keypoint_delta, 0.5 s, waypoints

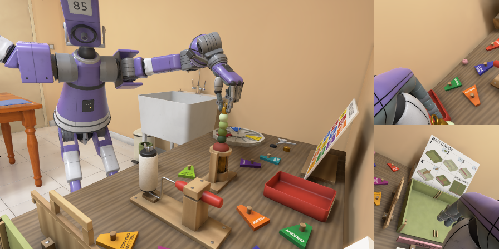R -486 0 479, 0 100 0, 55 0 -83, 96, tips 15 -12 123, 21 106 124, 4 106 125, -13 107 122. L 126 128 659, 1 100 -3, -63 3 77, 7, tips 15 -30 125, 16 -60 127, 6 -44 67, -10 -41 59. Base. Camera 1144, 1 27 96, 100 -5 0

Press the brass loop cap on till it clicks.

R500500500 L493463508490501510508500489t500509500i499489499m500501505r500501505 B500500500
